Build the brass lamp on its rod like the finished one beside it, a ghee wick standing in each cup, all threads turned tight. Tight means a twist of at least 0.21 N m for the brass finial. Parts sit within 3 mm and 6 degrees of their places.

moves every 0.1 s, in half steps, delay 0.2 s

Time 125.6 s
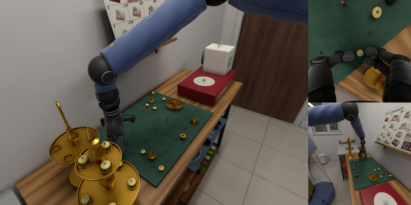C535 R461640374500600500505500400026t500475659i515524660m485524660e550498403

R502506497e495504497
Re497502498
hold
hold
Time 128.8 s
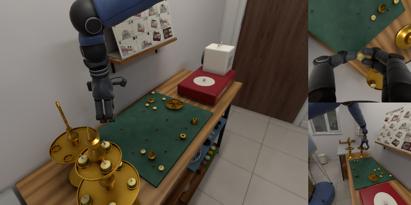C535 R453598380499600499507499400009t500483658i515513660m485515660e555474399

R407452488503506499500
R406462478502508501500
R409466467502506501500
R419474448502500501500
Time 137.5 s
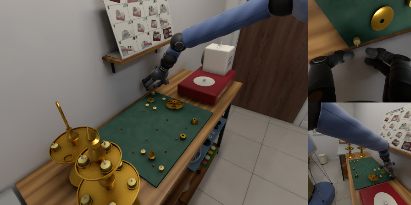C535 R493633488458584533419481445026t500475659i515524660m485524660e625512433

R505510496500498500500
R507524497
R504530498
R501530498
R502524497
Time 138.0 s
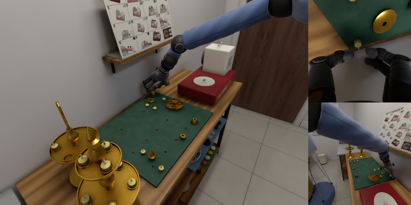C535 R494637488458585532419481444026t500475659i515524660m485524660e625514433

R502514497
R499504497
hold
hold
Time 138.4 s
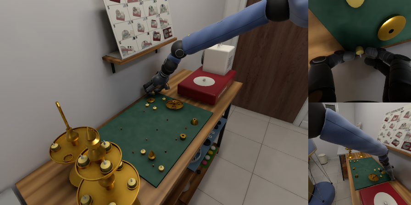C535 R494642488457584532419481444026t500475659i515524660m485524660e624517433

hold
Rt500506500i500495500m500495500
hold
Ri500495500m500495500
Rt500503500i500495500m500495500
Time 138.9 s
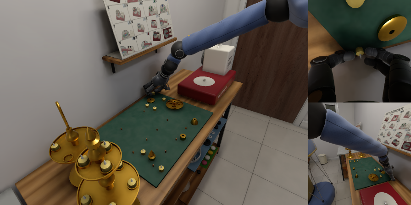C535 R494643488457584532419481444021t500478659i515521660m485522660e624517433

Rt500503500i500495500m500495500
Rt500498500i500500499m500495500
Rt500497499i500501499m500495500
Rm500495500
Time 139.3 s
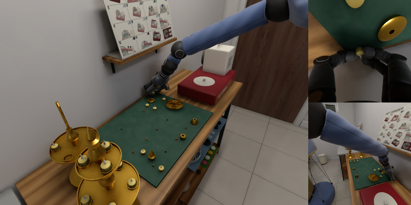C535 R494643488457584532419481444013t500481660i515518661m485516660e624517433

Rm500495500
Rm500495500
Rt500503499i500499500m500499499
Rt500505498i500497499m500499498
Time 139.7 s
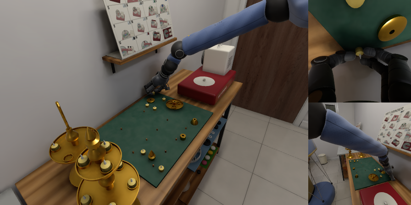C535 R494643488457584532419481444013t500478658i515519660m485509660e624517433

Rt500506500i500495500m500498500
Rt500500501i500499500m500500501
Rt500501500i500498499m500499500
Rt500502498m500499499
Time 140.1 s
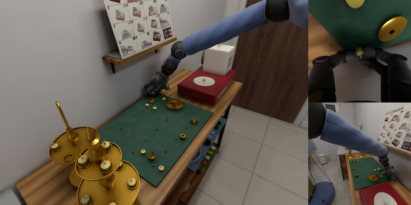C535 R494643488457584532419481444009t500482659i515518660m485508660e624517433

Rt500504498i500497499m500497499
hold
R501494498
R501490498i500496499
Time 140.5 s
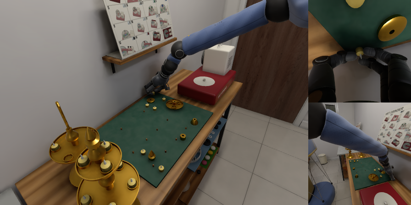C535 R494643488457584532419481444007t500482658i515518660m485506659e624517433

R499486497
R501482496i500495498
R501466496e500490500
R500442493e506474499
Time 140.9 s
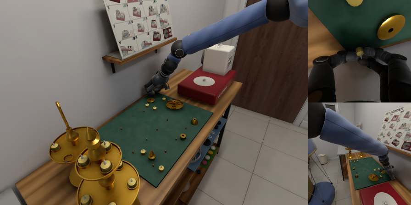C535 R494641488457584532419481444007t500482658i515518660m485505659e624516433

R488432468e504470498
R473440429500498500500e494478498
R461450404500496500500e479480498
R458462394e471484497
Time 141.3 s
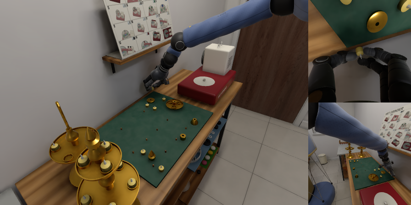C535 R492630483457584532420480444007t500482658i515518660m485505659e626512433

R455466392498494499500e469488496
R455464392498486499500e469486496
R458464394500474500500e481486497
R458464394500458500500e485486497
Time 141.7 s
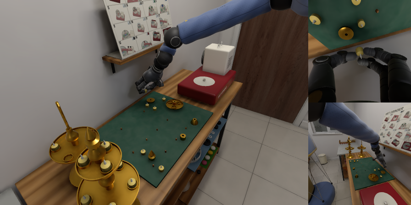C535 R483622460455584530422480440007t500482658i515518660m485505659e622507433

R460466395498450499500e489490498
R458464394500446500500e485490497
R458466394500446500500e479486495
R455464395497446501500e468484493
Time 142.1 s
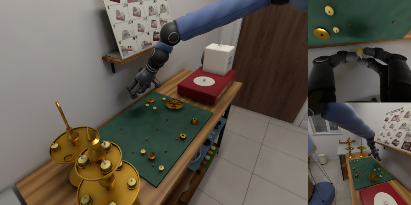C535 R473615437449584516444481419007t500482658i515518660m485505659e619502432

R455464395497446501500e464486492
R455464395500444500500e452484489
R455466395500446500500e444482486
R457464393499446502500e439480483
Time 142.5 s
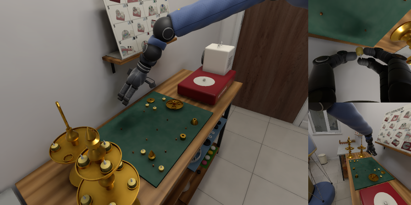C535 R462607411447585492486481403007t500482658i515518660m485505659e610497429

R457464393497446501500
R455464395498446499500
R453464395500446500500
R453464395500448500500e409476463
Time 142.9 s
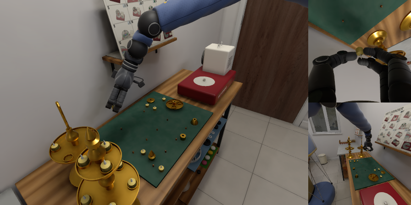C535 R454601390454584473520481404007t500482658i515518660m485505659e599492426

R458470399500452500500e408474457
R462478409500456500500e415480457
R471494432500470500500e431496466
R479510459499488502500e459510482
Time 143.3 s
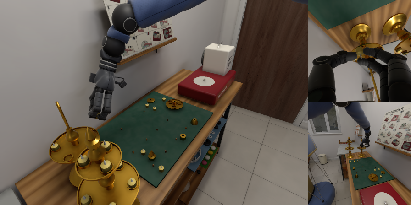C535 R444595368467585458555481419007t500482658i515518660m485505659e580486418

R490516479
R498512489
R499506494500500500500
R499502494
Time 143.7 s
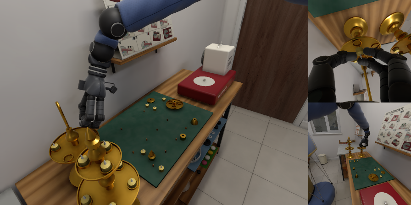C535 R440597360471584455562481424007t500482658i515518660m485505659e571486413

R499498494
hold
hold
hold
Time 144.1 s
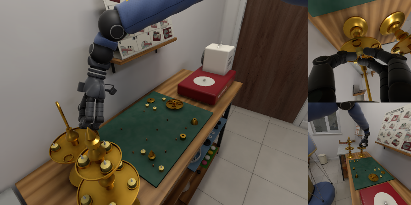C535 R440598359471584455563481424007t500482658i515518660m485505659e570487413

R497510501496500499500
R496522502493500500500
R497524501
R498516499
R501506496
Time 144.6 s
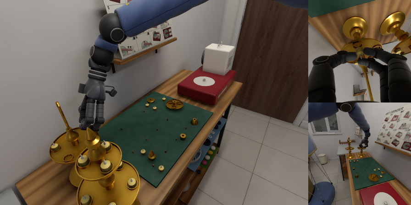C535 R440601360472583452563478425007t500482658i515518660m485505659e570490414

hold
hold
hold
Rt500502499i500497499
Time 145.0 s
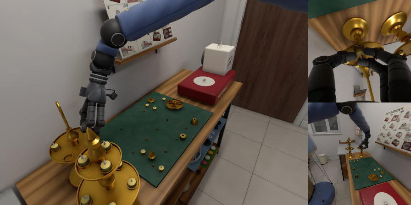C535 R439603360471583452563478425007t500482658i515518660m485505659e569491414

Rt500501500i500499500
Rt500499500i500501500m500501500
Rt500498500i500502500m500503500
Rt500496500i500503500m500504500
Rt500495500i500504500m500505500
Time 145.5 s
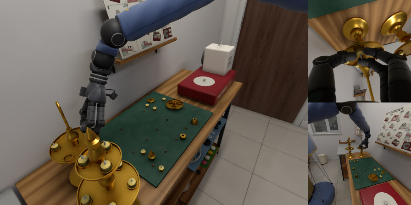C535 R439603360471583452562478425008t500482659i515518661m485505659e569491414

R501498498t500495500i500505500m500514501
Rt500498500i500502499m500513501
Ri500500499
hold
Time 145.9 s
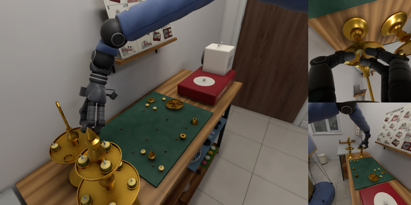C535 R439603360471583452563478425018t500477659i515523661m485512659e569491414

Ri500499500m500502500
hold
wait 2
R501476498t500499500i500501500m500502500
R503456502500502500500
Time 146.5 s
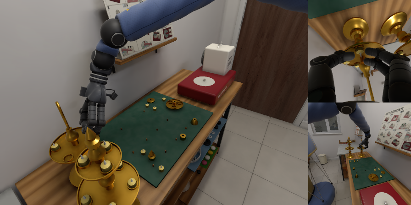C535 R439603360471583452562478425024t500476659i515522660m485522660e569491414

R516452523500510500500
R531464547499522497500e550488522
R543492572499540494500
R550522587500556493500
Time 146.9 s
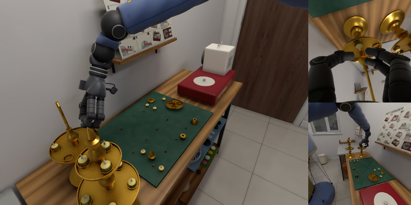C535 R441596363470583453560478423025t500475659i515523660m485524660e573488415

R553538594500562490500e576536537
R551538592500562490500e569530530
R549536591501562491500e567526526
R550536590501562491500e554526520
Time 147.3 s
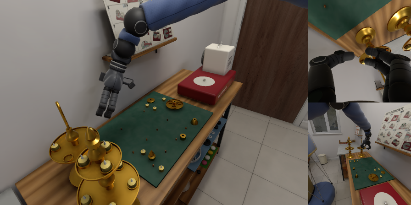C535 R451599382459584466526475407026t500475659i515523660m485524660e591492423

R550536590501562491500e549522517
R549538591503562492500e535522512
R550538594501564491500e528518509
R548538593501564491500e517520507
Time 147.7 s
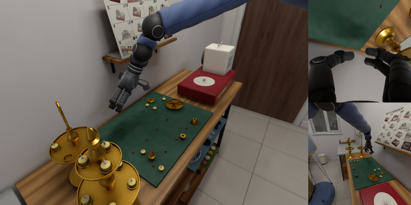C535 R463609406453588490473475407026t500475659i515523660m485524660e606498429

R546536592501562491500e507520504
R546536592501562491500e501520503
R548538593501562491500e490518500
R548538593502562489500e478514497
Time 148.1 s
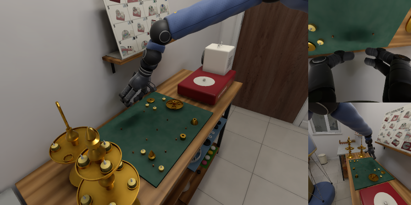C535 R474618428459590511431478431026t500475659i515523660m485524660e610501430

R545534591502562489500e469518496
R540534583503558492500e465522495
R526534551502536494500
R509530518502514497500
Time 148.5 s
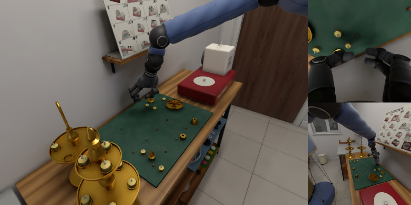C535 R485627449474593527406483470026t500475659i515523660m485524660e606504430

R503520502
R501510498501502498500
R499502497
hold
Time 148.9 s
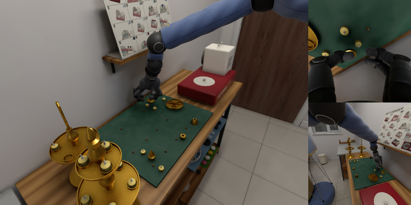C535 R487633454479593531403485481026t500475659i515523660m485524660e604507430

R499498497
hold
hold
hold
